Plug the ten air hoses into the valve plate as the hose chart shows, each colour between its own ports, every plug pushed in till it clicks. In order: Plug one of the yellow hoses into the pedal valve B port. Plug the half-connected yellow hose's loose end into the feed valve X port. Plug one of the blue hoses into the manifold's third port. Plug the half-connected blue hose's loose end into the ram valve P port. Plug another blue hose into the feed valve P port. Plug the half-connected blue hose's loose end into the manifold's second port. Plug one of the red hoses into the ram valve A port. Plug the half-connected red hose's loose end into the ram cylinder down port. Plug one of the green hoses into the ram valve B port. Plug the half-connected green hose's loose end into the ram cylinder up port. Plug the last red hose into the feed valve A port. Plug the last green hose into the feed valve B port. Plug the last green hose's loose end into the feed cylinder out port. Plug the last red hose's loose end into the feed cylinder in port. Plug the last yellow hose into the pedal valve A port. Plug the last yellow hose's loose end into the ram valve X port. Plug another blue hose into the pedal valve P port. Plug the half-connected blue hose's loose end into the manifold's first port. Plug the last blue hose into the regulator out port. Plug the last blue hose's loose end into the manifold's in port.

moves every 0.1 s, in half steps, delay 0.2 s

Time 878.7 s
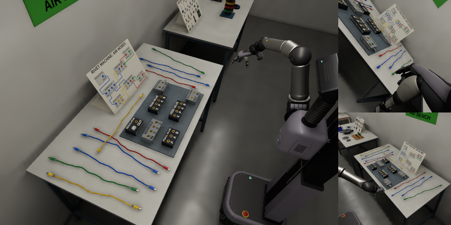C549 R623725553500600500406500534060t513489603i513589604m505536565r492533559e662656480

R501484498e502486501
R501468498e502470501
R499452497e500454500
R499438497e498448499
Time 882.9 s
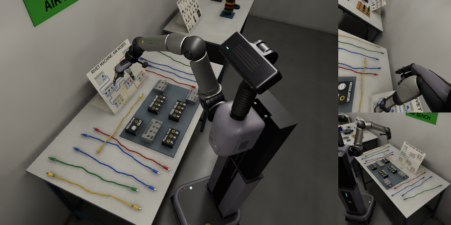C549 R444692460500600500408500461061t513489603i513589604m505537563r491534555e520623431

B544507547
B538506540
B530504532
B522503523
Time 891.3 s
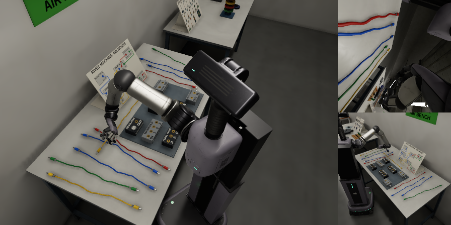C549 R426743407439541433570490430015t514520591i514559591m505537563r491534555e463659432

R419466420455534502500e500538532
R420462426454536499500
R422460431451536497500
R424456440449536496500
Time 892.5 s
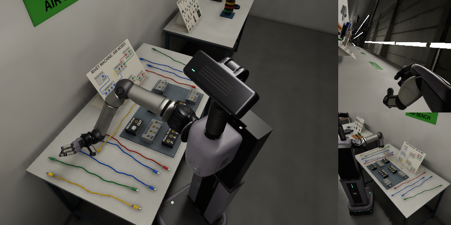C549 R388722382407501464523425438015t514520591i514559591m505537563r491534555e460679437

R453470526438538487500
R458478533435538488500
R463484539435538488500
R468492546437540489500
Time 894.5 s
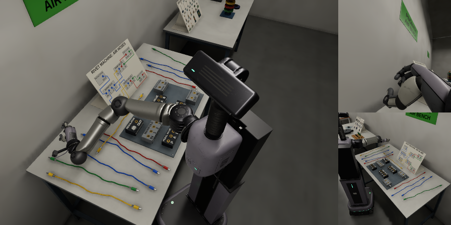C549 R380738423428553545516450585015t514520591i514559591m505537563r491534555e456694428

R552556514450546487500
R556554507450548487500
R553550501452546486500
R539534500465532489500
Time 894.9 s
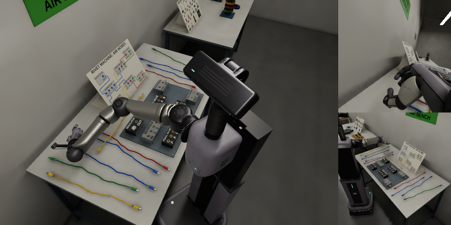C549 R388749426444571543537475589015t514520591i514559591m505537563r491534555e457697430

R522518499481518493500
hold
hold
hold
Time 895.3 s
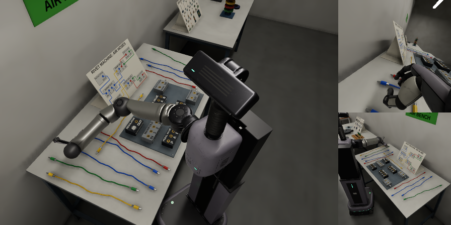C549 R395755426456581538552489585015t514520591i514559591m505537563r491534555e458697431

hold
hold
R503496499
R503496502
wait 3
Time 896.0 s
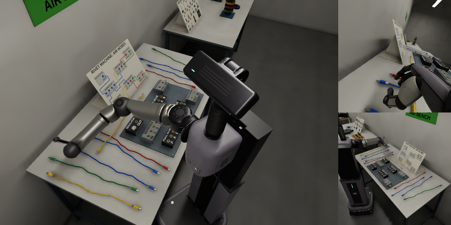C549 R395755426456582538552489585015t514520591i514559591m505537563r491534555e458697431

hold
R520512493484516495500
R538528490468532491500
R554536483455544486500
R556536479451548485500
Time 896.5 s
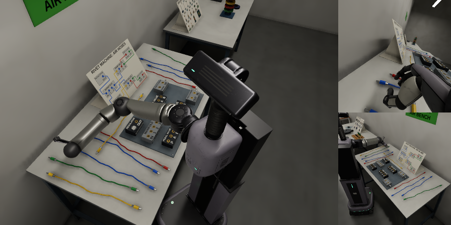C549 R397757425460585535557493582015t514520591i514559591m505537563r491534555e458697431

R556530472448550481500
R553526468448550481500
R551518465448552481500
R545512462448552481500
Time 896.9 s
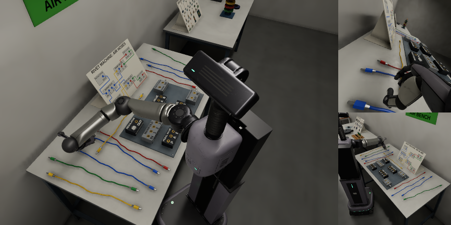C549 R407763421477596518578508562015t514520591i514559591m505537563r491534555e459698434

R541502461447552480500
R536494458447550480500
R530486460445550479500
R525478461444550481500
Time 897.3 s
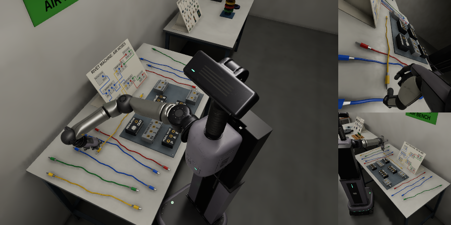C549 R413765415488599496592513537015t514520591i514559591m505537563r491534555e461699438

R516470468444552481500
R509464473443550483500
R501458482442550485500
R495456493443550487500
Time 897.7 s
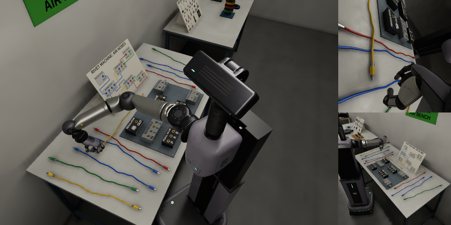C549 R417761407493593465600508501015t514520591i514559591m505537563r491534555e464698443

R493460512444550493500
R492472534451548497500
R498498555465540505500
R508522565480528507500
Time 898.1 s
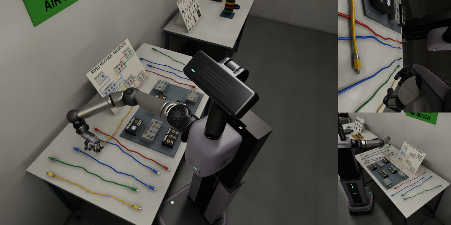C549 R416754406486580442597499475015t514520591i514559591m505537563r491534555e469697450

R516538560493516508500
R518542548500508507500
R512530528
hold
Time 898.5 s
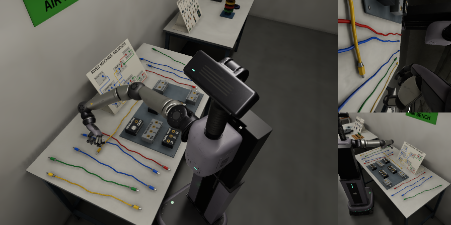C549 R417758416474572436591498460015t514520591i514559591m505537563r491534555e473695456

R502504504
hold
hold
hold
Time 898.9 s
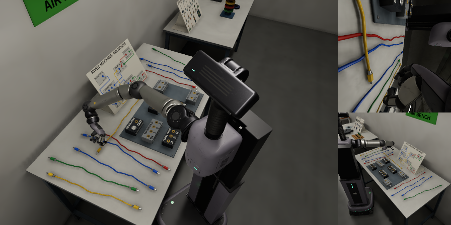C549 R418761419472573437591500459015t514520591i514559591m505537563r491534555e474695456

hold
R502498497
hold
R502498497
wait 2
R501522498503500499500
R500546500
R500564500
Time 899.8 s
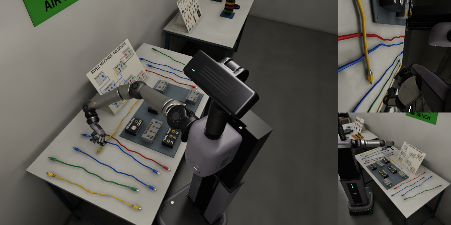C549 R418762419472573438591500459015t514520591i514559591m505537563r491534555e474695456

R498566499503500499500e484546472
R500560500
R501550498
R503540499
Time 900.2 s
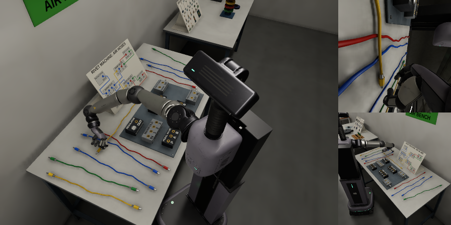C549 R417772419473574438591500459015t514520591i514559591m505537563r491534555e471702452

R503530499
R501518498
hold
hold
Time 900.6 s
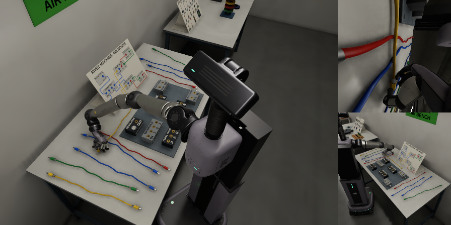C549 R417777419472574438591500459015t513520590i514559591m505537563r491534555e470706449

Rt501499500
hold
Rt501499501
R501502498t501504501i500496501
R501498498
R501496498t501504500i500495500
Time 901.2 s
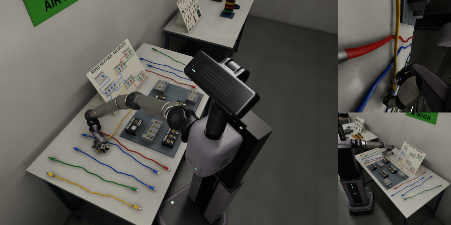C549 R417777419472574438591500459015t513520590i514559591m505537563r491534555e470706449

Rt501503500i501495500
Ri501495500
Rt500499500i500495500
Rt500496500i501495500
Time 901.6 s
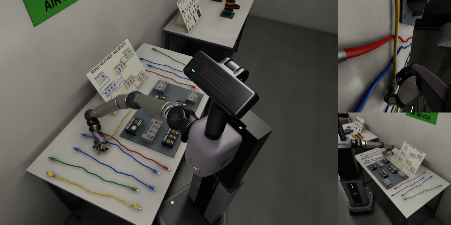C549 R417777419472574438591500459008t514525591i515553592m505537563r491534555e470705449

Ri501495500
Ri501495500
Ri500495500
Ri500495500
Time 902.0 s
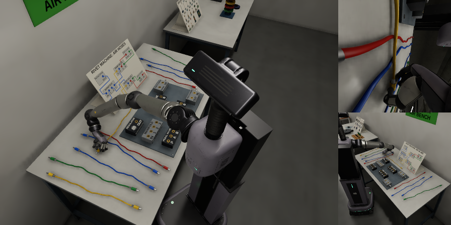C549 R417777419472574438591500459008t514521591i516548592m505537563r491534555e470705449

Rt501505498i501496497m500500499
Rt502517493i503487490m500500498r500500498
Rt503525487i505481483m500500497
Rt501519490i503484487m500500497r500500497
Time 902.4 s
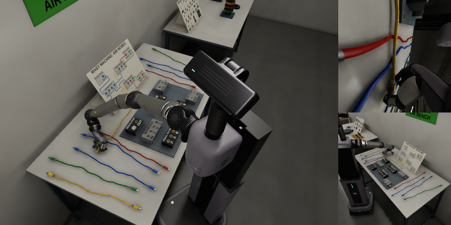C549 R417777419472574439591500459004t515524590i516545591m505537562r491534555e470705449

Rt501513494i503487491m500500497
Rt500510495i502489492m500500497r500500498
Rr500500498
Rm500500497r500500498
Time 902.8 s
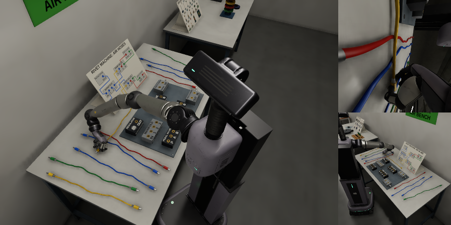C549 R417777419472574439591500459003t515526590i516546592m505537557r491534552e470705449

Ri502488492r500500498
Rm500500498r500501498
Rm500500498r500501498
hold
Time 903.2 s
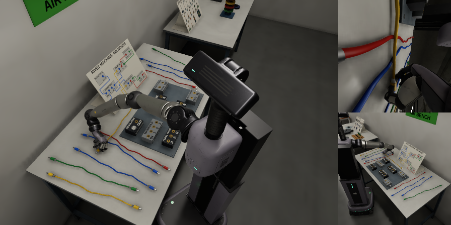C549 R417777419472574439591500459003t515526590i516546592m505537555r491534549e470705449

hold
R501478498m500501499r500501499
R501456498502500504500
R504436498510498515500
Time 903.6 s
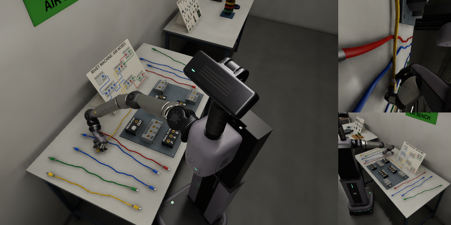C549 R417777419473574439591500459003t515526590i516546592m505537553r491535548e470705449

R507428495517494531500
R513434494524492546500t500512493i503485490r500501499
R514442492527490557500t501515491i504483487
R516452488528488563500t501518489i504481485
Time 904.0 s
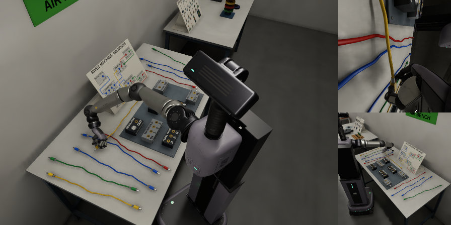C549 R417766419464574444591516462003t515526590i516546592m505538553r491536547e476693458

R517454487527486564500t501520487i505479482
R522454483524482562500t502522486i506478480e558428531
R528452479520480560500t502523485i506477478
R539444469517472554500t502522485
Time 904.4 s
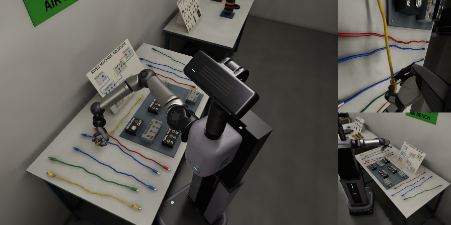C549 R419758417442565452581553474003t515527590i516546592m505538553r491537547e486681466

R548438461512468546500
R550434453508460537500
R547436451505458531500
R529442454502460532500e531476506
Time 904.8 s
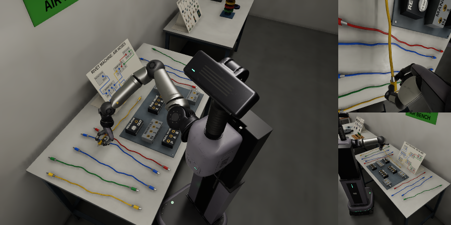C549 R427747411434550444563577494002t516527590i516546592m505538553r491537547e495671469

R512448463501468533500
R500458477499478534500
R498468487499486530500t500520486i506477479
R499482495498492520500t499516490i505480483m500501499
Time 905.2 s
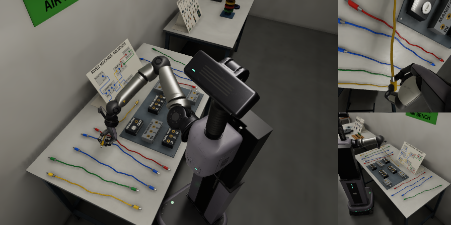C549 R429739405437540433550587505002t516527590i516546592m505538553r491537547e500667470

R500490496498496511500t498512493i504483487m500501498r500501499
Rt497507496i503487491
hold
R501500498m500499501r500499500
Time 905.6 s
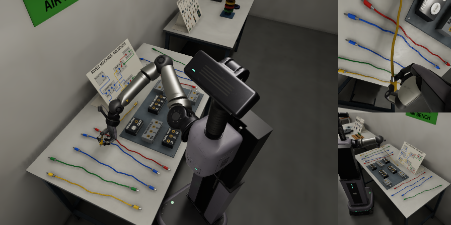C549 R429736405436533431542591505003t516527590i515546592m505539551r491537546e502667471

hold
R501500498502500501500
B499501500
B495507500
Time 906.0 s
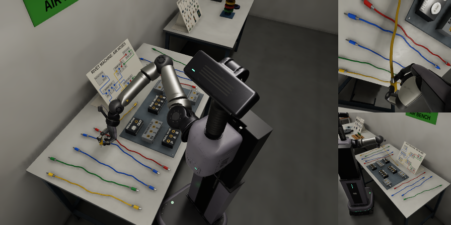C549 R429737405436533431542591505003t514526590i516546592m505538552r491536546e502667471

B487519500
B479532500
B472542499
B468547499
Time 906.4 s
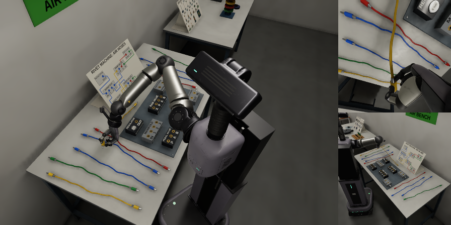C549 R439737401436534431542591506003t514526590i516546592m505538552r491536546e510666468

B467548499
B470544500
B476535500
B484523500
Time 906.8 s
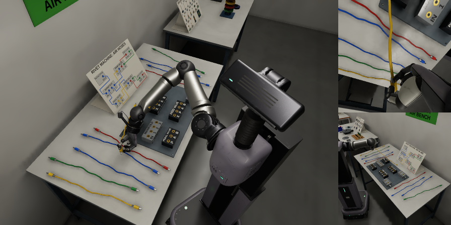C549 R462736393436533431541591506003t514526590i516546592m505538552r491536546e532666460

hold
hold
hold
hold
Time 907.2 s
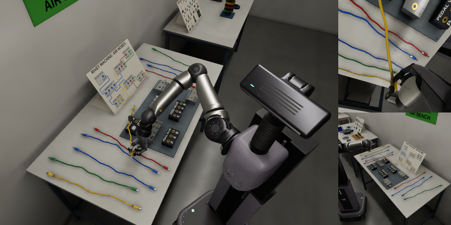C549 R466736391436533431541591506003t514526590i516546592m505538552r491536546e538667457

hold
hold
hold
hold
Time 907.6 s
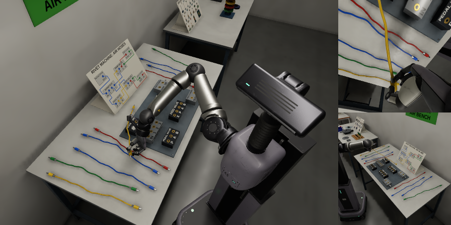C549 R466737391436534431541591506003t514526590i516546592m505538552r491536546e538666457

R501494503498498511500
R505490507498496524500
R512490523502492540500
R516496537509490552500
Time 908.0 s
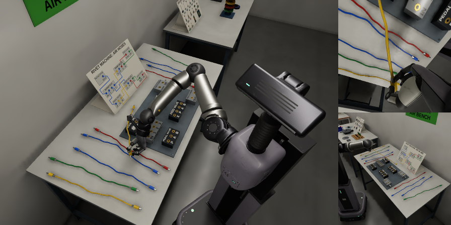C549 R466736392434528430534594505003t514526590i516546592m505538552r491536546e540666458

R519502551519490555500
R521508556526490555500e517430475
R522512557533486551500e477398447
R523514555538482550500e457402438
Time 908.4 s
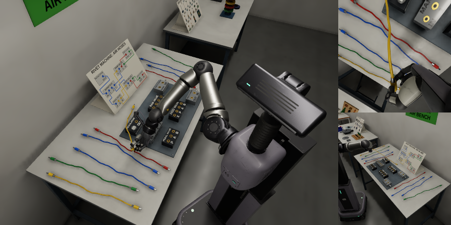C549 R468736400432516429507599515003t514526590i516546592m505538552r491536546e548661458

R521514556541480549500
R520514560542480547500
R527514562543478546500
R538514559542476543500
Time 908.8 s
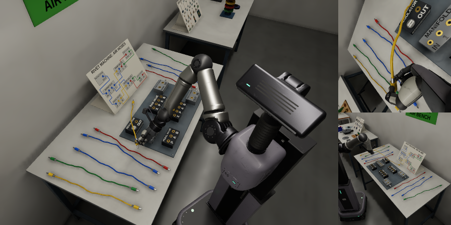C549 R472738409436513424478591535003t514526590i516546592m505538552r491536546e542649449

R548514553541474540500
R555514548540472539500e495506504
R562516548539470537500e493508505
R565516547540468535500e492512507
